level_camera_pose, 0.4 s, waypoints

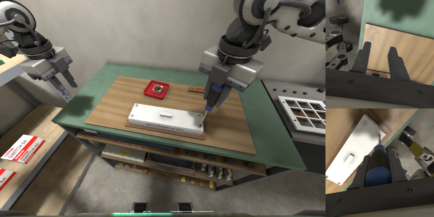R 142 238 234, 0 100 0, 68 0 -74, 29. L -336 280 327, 0 100 0, 20 0 98, 32. Base. Head 0 50. Camera 449, 0 77 64, 100 0 0
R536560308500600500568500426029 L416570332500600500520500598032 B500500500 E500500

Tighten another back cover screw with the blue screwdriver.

R536559308500600500600500508000 E502495
